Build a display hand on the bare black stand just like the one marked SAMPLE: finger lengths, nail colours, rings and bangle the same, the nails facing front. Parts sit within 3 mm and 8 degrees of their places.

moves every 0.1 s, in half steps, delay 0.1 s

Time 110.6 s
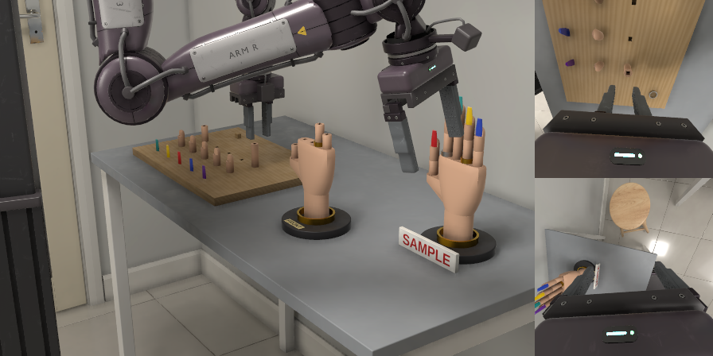C520 R552585506525597499435516425110e452560506 L488629672500600500584500554031e439504685

L490506516
hold
L499498498
hold
L499502498
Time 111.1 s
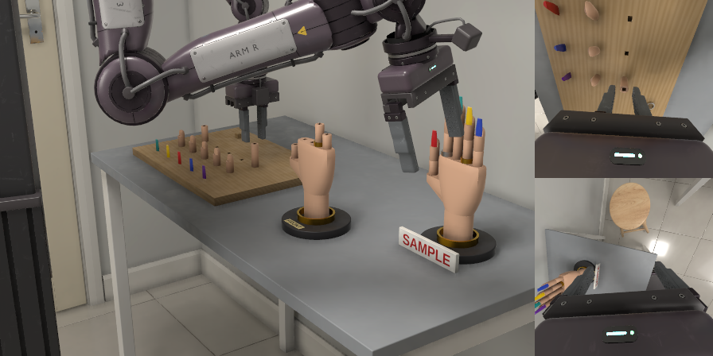C520 R552585505525597499435516425110e452560506 L486631675500600500584500554031e438504685

L498526496
L500546496
L501536497
L500516500
L499504498
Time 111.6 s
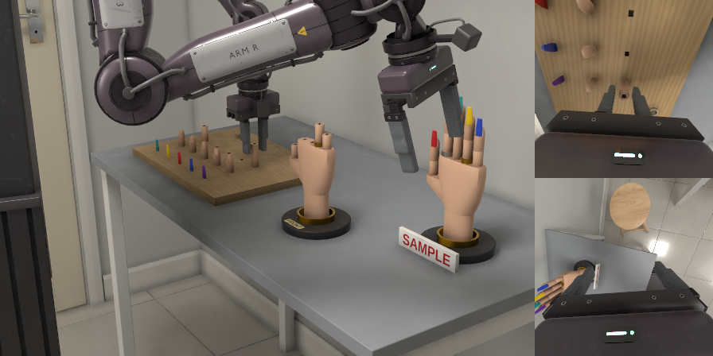C520 R552585506525597499435516425110e452560506 L487638675500600500584500554031e441509682

hold
L499498498500500500469
L499498498
hold
hold
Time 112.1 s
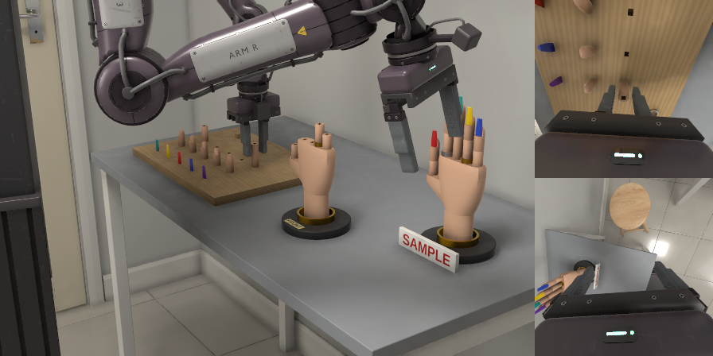C520 R552585505525597499435516425110e452560506 L487639675500600500584500554031e441510682

hold
hold
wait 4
L499496498
L498496496
hold
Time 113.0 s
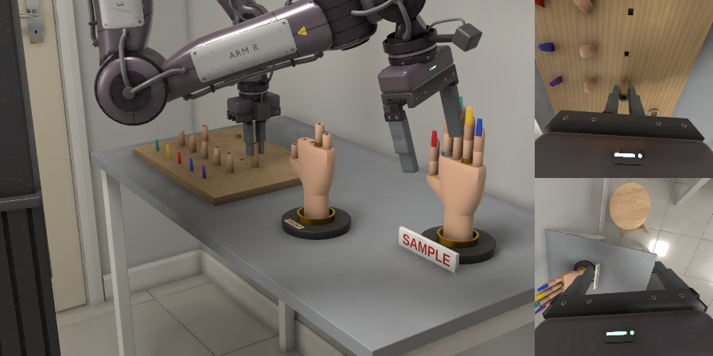C520 R552585506525597499435516425110e452560506 L487639675500600500584500554016e441510682

hold
L499474498
L502450490
L512434465
L521430438
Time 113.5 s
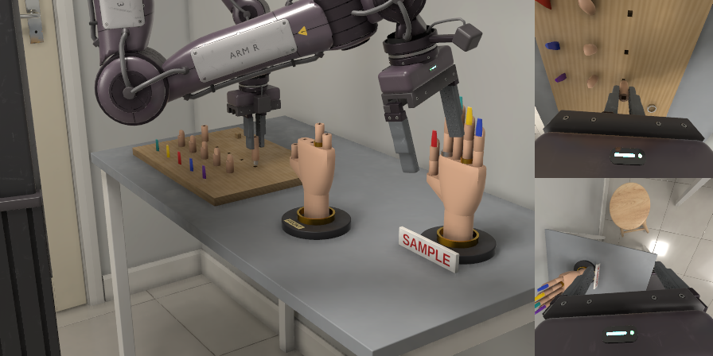C520 R552585506525597499435516425110e452560506 L487634674500600500584500554016e439506684

L530434421e525478497
L533442413e541482489
L534444410e543492483
L533446408e544496481
L533446408e550496475
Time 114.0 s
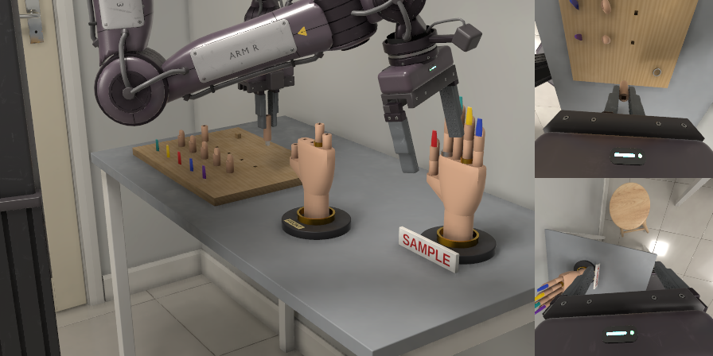C520 R552585505525597499435516425110e452560506 L495616653500600500584500554016e445501683

L534446410e555494471
L534446410e560494464
L533448408e562494458
L535452407e562494454
L535460405e564500444
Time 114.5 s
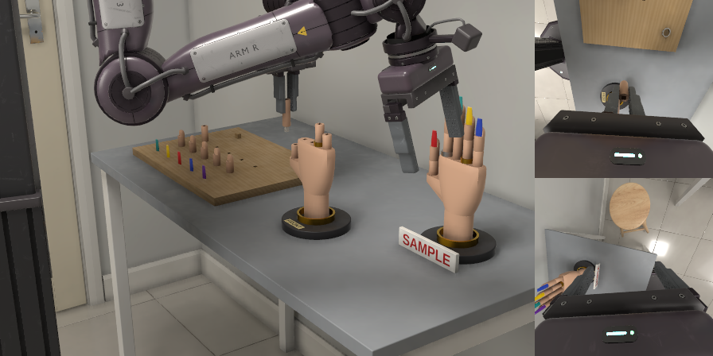C520 R552585505525597499435516425110e452560506 L506601625500600500584500554016e462498673

L534472405e564504435
L532484411e559504433
L525492432
L515498457
L504502480
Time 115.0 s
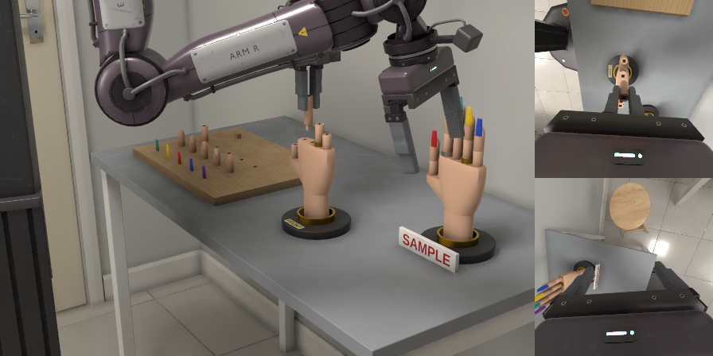C520 R552586505525597500435516425110e452560506 L515595603500600500584500554016e475499658

L498500496
hold
hold
hold
hold
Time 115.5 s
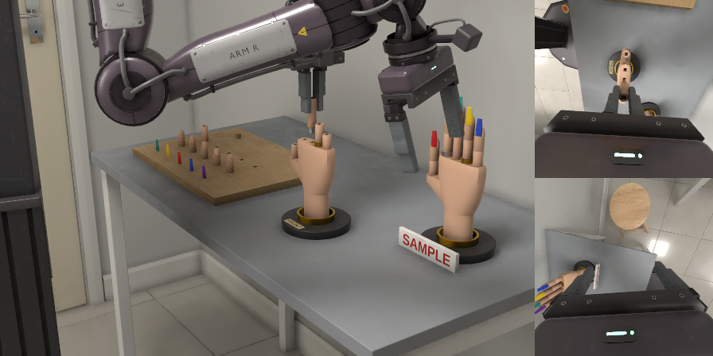C520 R552585505525597500435516425110e452560506 L515596601500600500584500554016e476500657

L498500501
hold
L496500502
hold
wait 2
L498506501
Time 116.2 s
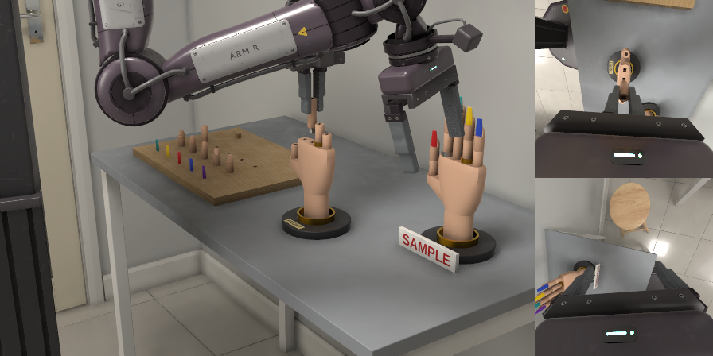C520 R552585505525597500435516425110e452560506 L515596601500600500584500554016e476500658

L498514501
L496516500
L496512500
L498508501
L498506501
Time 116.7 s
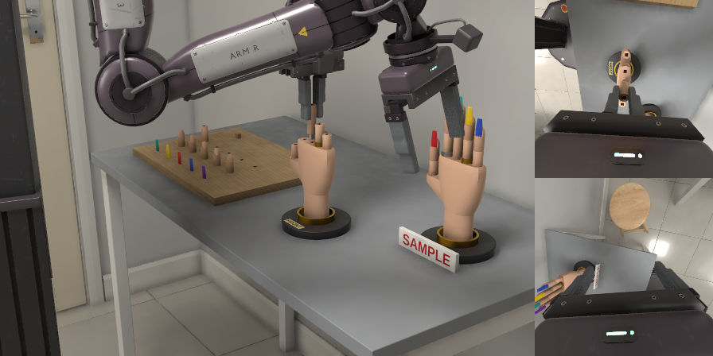C520 R552585505525597500435516425110e452560506 L515599601500600500584500554016e476502657

L498506501
L498506501
hold
hold
hold
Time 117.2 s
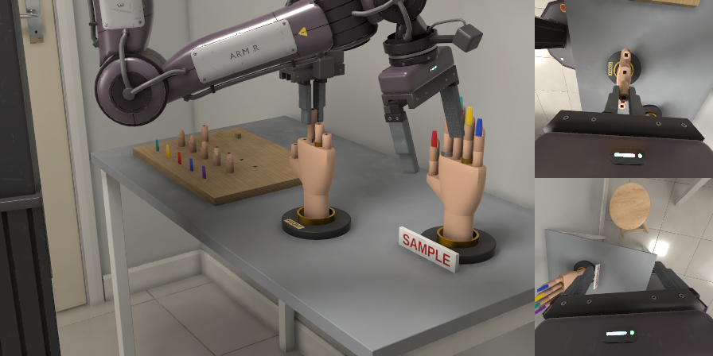C520 R552585505525597500435516425110e452560506 L515601602500600500584500554016e475502657

L497504499
L498510501
L498508501
L498504501500500500513
hold
hold
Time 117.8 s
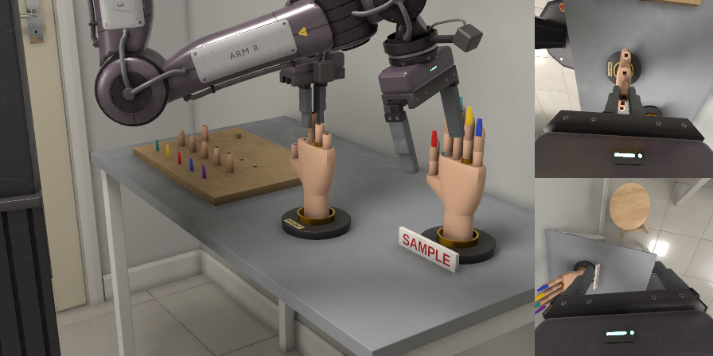C520 R552585505525597500435516425110e452560506 L515603601500600500584500554016e476503656

hold
hold
hold
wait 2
L496476500
L495454503
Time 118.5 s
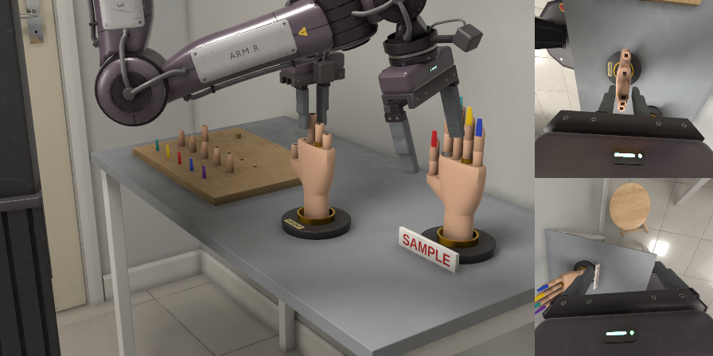C520 R552585505525597500435516425110e452560506 L515603602500600500584500554029e476503656

L493446512
L485452528500500500503e492460524
L473476554e474470542
L458504578e451490560
L453524590e444500559
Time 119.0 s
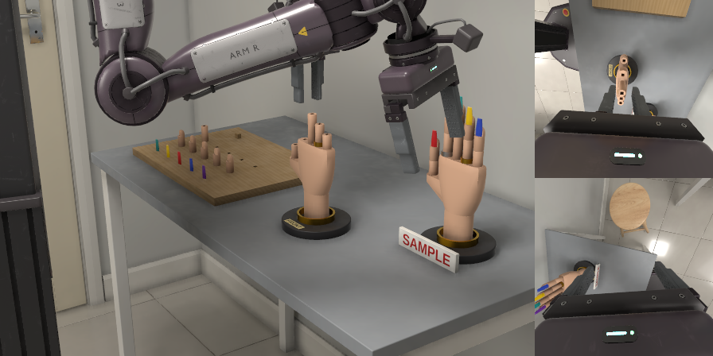C520 R552585505525597500435516425110e452560507 L512592608500600500584500554029e472496664

L454530592
L453532590
L452532588
L454532587
L456532586e440498532
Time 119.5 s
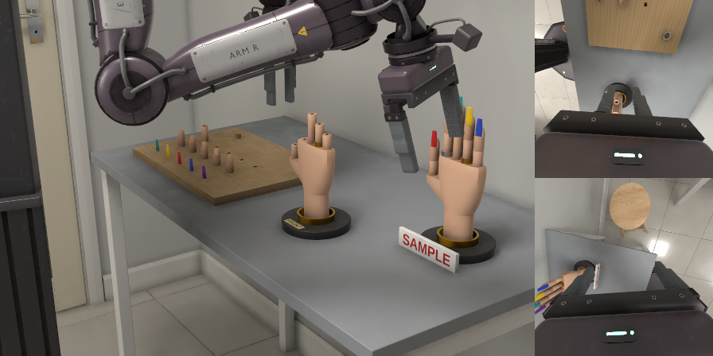C520 R552585505525597500435516425110e452560507 L500600633500600499584500554032e453496680

L456532587e441492529
L454532587
L454530587
L454530587
L456532587
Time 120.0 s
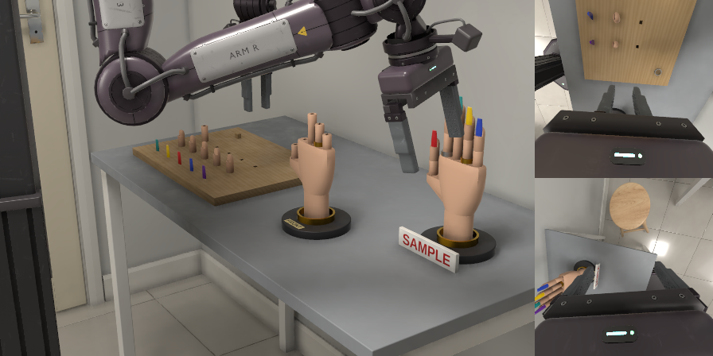C520 R552585505525597500435516425110e452560506 L486610660500600499584500554032e432495689

L456532587
L454532587
L456530586e473496504
L456530586
L457530586
